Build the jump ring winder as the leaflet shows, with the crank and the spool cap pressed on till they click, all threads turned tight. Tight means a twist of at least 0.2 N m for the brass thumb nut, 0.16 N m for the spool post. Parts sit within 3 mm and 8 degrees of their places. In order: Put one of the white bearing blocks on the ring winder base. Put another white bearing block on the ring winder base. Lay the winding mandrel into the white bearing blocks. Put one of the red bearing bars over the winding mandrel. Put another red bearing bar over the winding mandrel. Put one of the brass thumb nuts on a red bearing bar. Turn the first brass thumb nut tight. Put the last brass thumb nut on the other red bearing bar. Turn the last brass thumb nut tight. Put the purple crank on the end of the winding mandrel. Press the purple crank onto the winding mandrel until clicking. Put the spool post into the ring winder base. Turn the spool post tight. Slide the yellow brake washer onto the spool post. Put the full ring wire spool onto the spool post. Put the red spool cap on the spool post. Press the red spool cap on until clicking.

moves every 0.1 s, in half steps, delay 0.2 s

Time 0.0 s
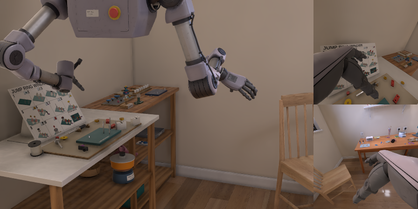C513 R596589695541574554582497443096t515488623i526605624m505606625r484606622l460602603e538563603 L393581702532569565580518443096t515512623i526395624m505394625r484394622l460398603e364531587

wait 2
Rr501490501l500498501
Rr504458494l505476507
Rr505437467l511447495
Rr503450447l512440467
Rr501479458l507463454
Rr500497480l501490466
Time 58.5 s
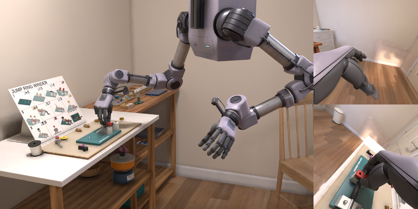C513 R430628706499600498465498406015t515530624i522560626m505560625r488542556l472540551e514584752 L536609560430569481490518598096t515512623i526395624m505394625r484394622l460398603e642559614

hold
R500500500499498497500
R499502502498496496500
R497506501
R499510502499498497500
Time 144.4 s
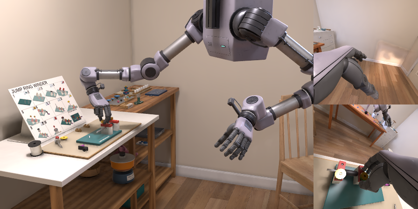C513 R427626708500600500568500427031t515524624i522569625m505570625r489540566l473538560e485564719 L550609558430569482492518598096t515512623i526395624m505394625r484394622l460398603e656559610

Rt501499500i500495500m500495500
R500500500500504500500t501499500i500495500m500495500
R500500500500506500500i500495500m500499500
R500500500500514500500t500507499i500498499m500497499
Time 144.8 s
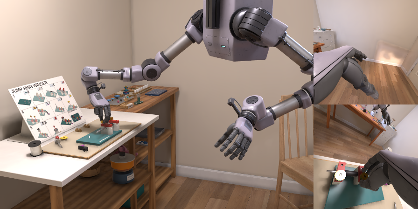C513 R427626708500600501566501425022t514527624i522563625m505564626r489540566l473538560e486566720 L550609558430569482492517598096t515512623i526395624m505394625r484394622l460398603e656559609

R499500502500526500500t501517496i500494498m500493497r500500497l500500498
R499502502500562500500t502525492i499489496m500489495
R500502500499596502500t502517495i499491497m500491496r500500497l500500497
R500500500499616502500t502518494i499490496m500490495r500500497
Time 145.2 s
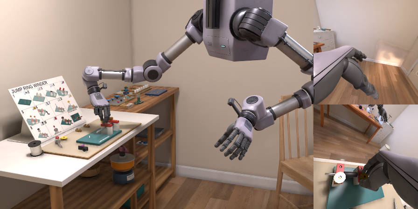C513 R427626708500600501558501418018t515528624i522561625m505562626r489540565l473538559e488568722 L550609558430569482492518598096t515512623i526395624m505394625r484394622l460398603e656559609

R498500499499620502500t502520494i499489496m500488495r500500497l500500498
R498500499499620502500t503522492i499488495m500487494r500500497l500500498
R497500501498618503500r500501497l500500498
R497500501501620503500l500500498
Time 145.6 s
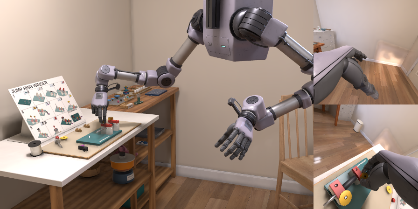C513 R427626708501600501487502401017t515530624i522561625m505562625r489540561l473538556e506579738 L550609558430569482492517598096t515512623i526395624m505394625r484394622l460398603e657559609

R499500502501618503500i499488496r500501498l500501498
R499500502501622503500
R498500503501618503500r500501498l500501498
R498500503502620501500
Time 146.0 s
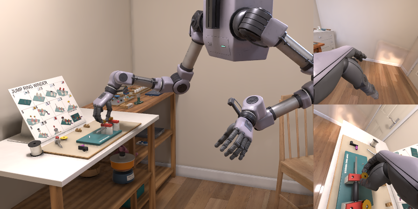C513 R427626707501600501417501444016t515530624i522561625m505562625r488541558l473538554e524587736 L550608558430569482492518598096t515512623i526395624m505394625r484394622l460398603e656559610

R498500503502620501500
R500500504502620501500r500501499l500501499
R501500503503622499500
R501500503503620499500
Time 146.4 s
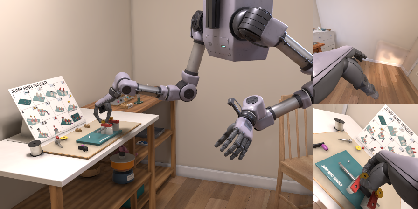C513 R426626707500600499403500524016t516530624i522561625m505562625r488542556l473539552e529592715 L550608558430569482492518598096t515512623i526395624m505394625r484394622l460398603e656559610

R502500504503618499500
R502500504502618501500
R502500504500620500500
R502500504500618500500
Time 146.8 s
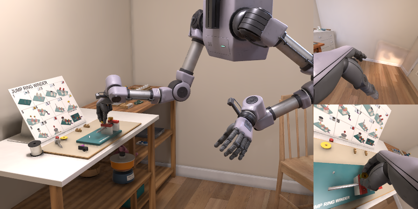C513 R426626707500600500454500589016t516530624i522561625m505562625r488543555l472540551e518587700 L549608558430569482492518598096t515512623i526395624m505394625r484394622l460398603e656559610

R503500502501614498500
R503498502501572498500
R503498502499528497500
Rt501519493i499490496m500489495
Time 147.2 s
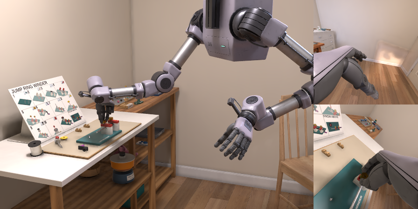C513 R426626708499600501535500594016t516530624i522561625m505562625r488543555l472540551e498575694 L549608558430569482492518598096t515512623i526395624m505394625r484394622l460398603e656559609

R503500499500500500500t501522493i499489496
Rt501523492m500489495
hold
R500500500500500500500
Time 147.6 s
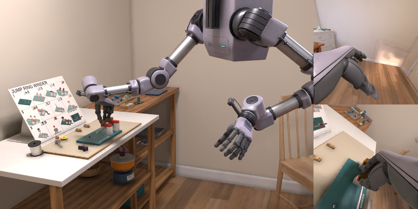C513 R426626708500600501547499588017t515529624i522560625m505561625r488543555l472540551e495572694 L549608558430569482492518598096t515512623i526395624m505394625r484394622l460398603e657559609

hold
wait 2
R500500500500500500500
hold
hold
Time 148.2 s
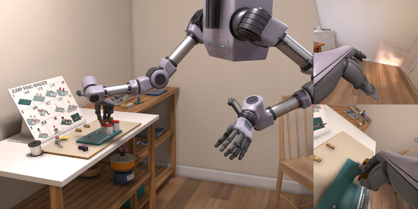C513 R426626708500600501548499588017t515529624i522560625m505561625r488543555l472540551e494571694 L549609558430569482492518598096t515512623i526395624m505394625r484394622l460398603e656559609

hold
R500500500500500500500
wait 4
R503500499500496500500t501513496i500494498m500493497
R503498499497492501500t500501500i500499500m500499500
R503498499498486499500t500499500i500501500m500501500
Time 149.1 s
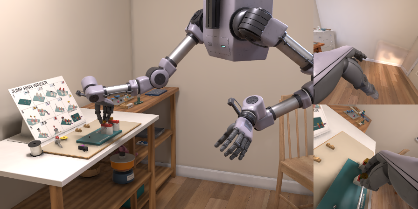C513 R426626708500600501548499588017t515529624i522560625m505562625r488543555l472540551e494571694 L550609558430569482492518598096t515512623i526395624m505394625r484394622l460398603e656559609

R502500501500476500500
R501498498500440500500t499500500i500501500m500501500
R501498498500404500500i500501500m500501500
R501498498500386500500t499497500i500504500m500505500
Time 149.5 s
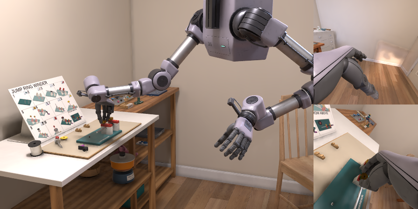C513 R426626708500600500534500594021t515527624i522562625m505563625r488543555l472540551e497574695 L549608558430569482492518598096t515512623i526395624m505394625r484394622l460398603e656559609

R501498498500382500500t500496500i501507500m500507500r500498504l500499504
R501500498502378501500r500499505l501498505
R500500500502380501500t501499500m500502500r500500506l501498506
R500500500500380500500i500501500r500499506l500499504
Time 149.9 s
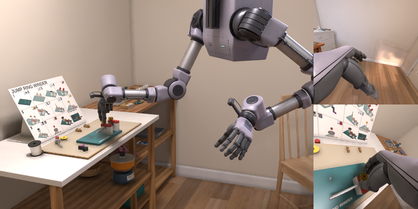C513 R426625708501600500456500590030t515524624i522568625m505569625r488542558l473539553e515586698 L550609558430569482492517598096t515512623i526395624m505394625r484394622l460398603e656559610

R499498502499378502500l500500503
R500500500499382502500r500499503
R500500500497380501500r500499502l500500501
R500498500498378499500
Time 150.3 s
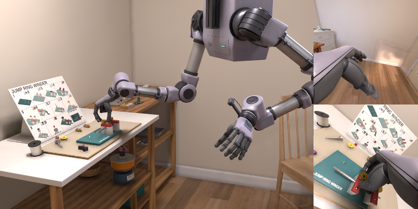C513 R426625708500600501404500526032t515523624i523570625m505570625r489540564l473538559e528592712 L550609558430569482492517598096t515512623i526395624m505394625r484394622l460398603e656559609

R502498501498376499500r500500501
R500498500498376499500
R500498500497380498500
R499498502497380498500
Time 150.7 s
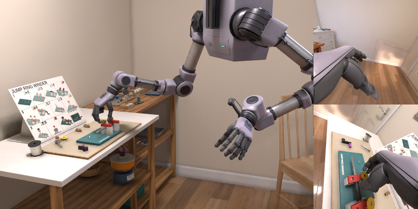C513 R427626708500600502417501444032t515523624i523570625m505570625r489540566l473538559e526589733 L550609558430569482492517598096t515512623i526395624m505394625r484394622l460398603e657559609

R499498502497380498500
R499496502498380496500
R500496500498378496500
R498498499499380497500
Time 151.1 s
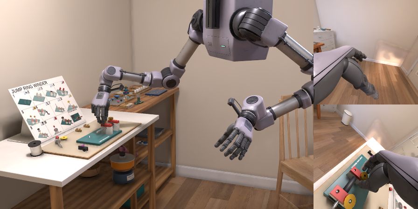C513 R427626708499600502488502401032t515523624i523570625m505570625r489540566l473538559e510580739 L550609558430569482492517598096t515512623i526395624m505394625r484394622l460398603e657559609

R500502500499386497500
R501498498500428496500
R503496499500470496500
hold
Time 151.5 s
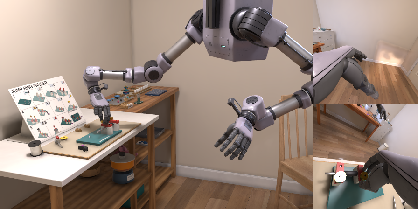C513 R427626708499600500563501422032t515523624i523570625m505570625r489540566l473538559e489568723 L549608558430569482492518598096t515512623i526395624m505394625r484394622l460398603e656559610

hold
R499500497
hold
R500500500500502500500t500503500i500496500m500496500
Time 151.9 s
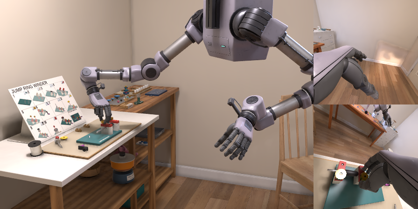C513 R427626708500600500568500426032t515523624i523570625m505570625r489540566l473538559e485565719 L550609558430569482492518598096t515512623i526395624m505394625r484394622l460398603e656559610

R498500499500504500500t500505500i500495500m500495500
R499500497500504500500i500495500m500495500
R499500497500504500500t500504500i500495500m500495500
R498502499500506500500t500501500i500495500m500495500
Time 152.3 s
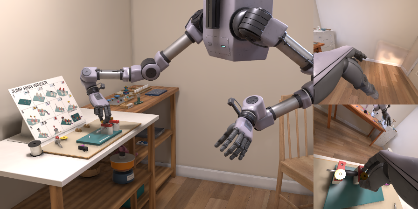C513 R427626708500600500566500425024t515527624i522566625m505566625r489540566l473538559e486565719 L550609558430569482492517598096t515512623i526395624m505394625r484394622l460398603e656559609

R500500500500506500500t500499500i499495500m500495500
R500500500500510500500t500501500i500498500m500499500
R500500500500516500500t501512497i500495498m500496498r500500499l500500499
R499502502502542501500t502522494i499491497m500493496r500500497l500500497
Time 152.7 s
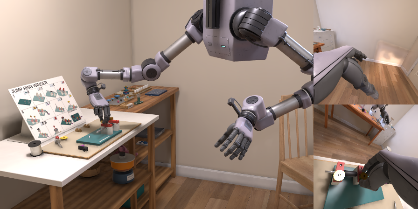C513 R427626707500600500564500423021t515526625i522563626m505561626r489540566l473538559e486565720 L550608558430569482492518598096t515512623i526395624m505394625r484394622l460398603e656559609

R499502502501580503500t502523492i499489496m500491495
R500500500499608502500t502517495i499490497m500493497r500500497l500500498
R501500498499618502500t502519494i499489496m500492497r500500497l500500498
R501500498499618502500t503521493i499487496m500490496r500500497l500500498
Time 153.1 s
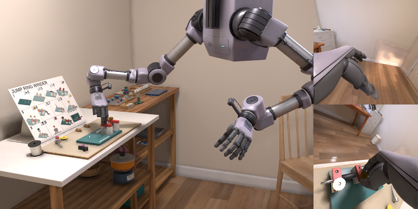C513 R426626708500600502528502404017t515530624i522563626m505560625r489540564l473538556e493571727 L549608558430569482492517598096t515512623i526395624m505394625r484394622l460398603e656559609

R501500498498618503500t504524491i499486495m500489495r500500497l500500498
R499500497498622503500m500490495r500501497l500501498
R499500497498622503500l500501498
R499500497499618502500r500501497l500501498
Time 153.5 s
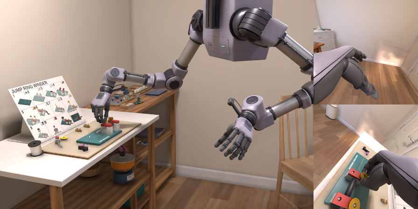C513 R426626708500600501447501415016t514530624i522562625m505560625r489540560l473538554e514582740 L550609558430569482492517598096t515512623i526395624m505394625r484394622l460398603e656559609

R499500497499620502500
R498500496501620503500
R498500496502622501500t505524491r500501499l500501499
R498500496502622501500
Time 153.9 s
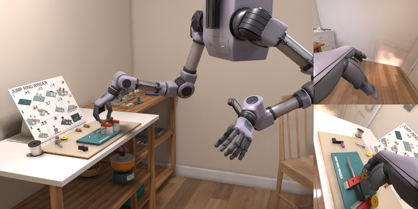C513 R426626708501600499402501482016t514530624i522562625m505560625r488541556l473539552e527590730 L550609558430569482492518598096t515512623i526395624m505394625r484394622l460398603e656559610

R498500496502620501500
R498500496503620499500
R497500498503622499500
R497500498503620499500
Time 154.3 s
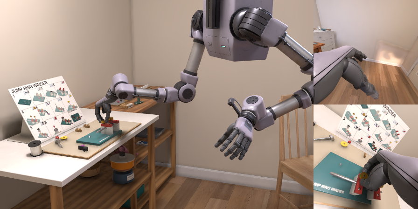C513 R426626708500600499422501562016t514530624i522562625m505560624r488542556l472540551e527591708 L550609558430569482492518598096t515512623i526395624m505394625r484394622l460398603e656559610

R497500498503618499500
R497498498503620499500t506525491m500491496r500501500
R497498498500620500500
R497498498500594500500
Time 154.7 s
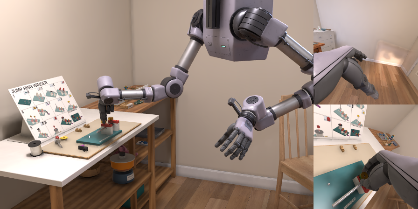C513 R426626708500600500495500600016t514530624i522562625m505560624r488542556l472540551e511584697 L550609558430569482492518598096t515512623i526395624m505394625r484394622l460398603e656559610

R497498501501552498500
hold
hold
R496498500
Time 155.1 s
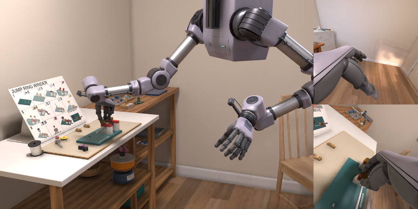C513 R426626708500600501546500589016t514530624i522562625m505560625r488543556l472540551e495572694 L550609558430569482492518598096t515512623i526395624m505394625r484394622l460398603e657559609

Rt507524491m500490496
R499500502500500500500
hold
hold
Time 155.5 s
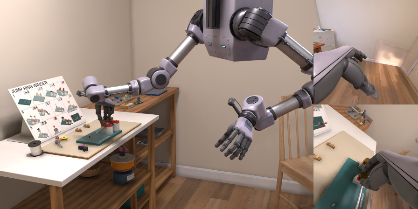C513 R426626708500600500546500589016t515530624i522563625m505560625r488543556l472540551e495572694 L550609558430569482492518598096t515512623i526395624m505394625r484394622l460398603e656559609

hold
R496498500500498500500t502515496i499491497m500495498
R494498501500494500500t500503500i500499500m500499500
R494498501500488500500t500499500i500501500m500501500
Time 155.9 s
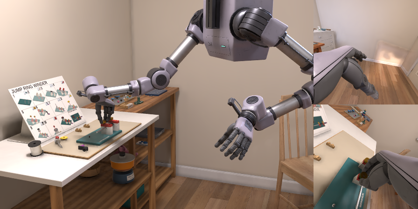C513 R427626708500600500547500588016t516530624i522563625m505560624r488543556l472540551e495572694 L550608558430569482492518598096t515512623i526395624m505394625r484394622l460398603e656559609

R496498500500476500500
R496498500500440500500t501500500i500501500m500501500
R497496498500404500500t501499500
R499496497501384498500t501496500i500504500m500503499
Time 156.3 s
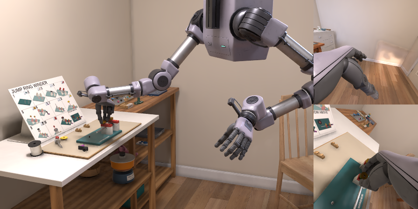C513 R426626708500600500535500594021t516528624i522565626m505562625r488543556l472540551e497574694 L550609558430569482492518598096t515512623i526395624m505394625r484394622l460398603e656559609

R499498497503380499500t500495500i500505500m500507499r500498504l500499503
R498498499502378501500t499497500m500508499r500499505l501498505
R503500499500382500500m500505500r500499505l501498506
R502500501500378500500m500501501r500499505l500499505
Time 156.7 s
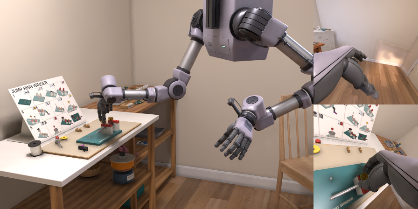C513 R426626707500600500456500590030t516524624i522569626m505568625r488542558l473539553e515586698 L550608558430569482492517598096t515512623i526395624m505394625r484394622l460398603e656559610

R500502500500380500500r500499504
R500502500500380500500r500499504l500500502
R501500498498380499500m500499500
R503500499498378499500
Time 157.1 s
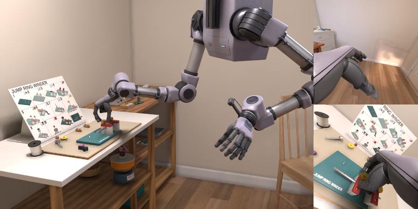C513 R426626707500600501403500526032t516523624i523570626m505571625r489541564l473538559e528592711 L550608558430569482492517598096t515512623i526395624m505394625r484394622l460398603e656559609

R502500501498380499500
R502502501498378496500
R499500502498380496500
R499500502498382496500
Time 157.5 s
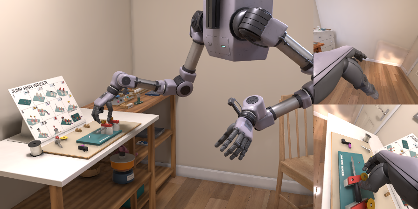C513 R427626707499600502418500443032t516523624i523570626m505570625r489541566l473537559e526589733 L550609558430569482492517598096t515512623i526395624m505394625r484394622l460398603e657559609

R501498503498380496500
R502498501498380496500
R500498500498380496500
R500500500499378494500
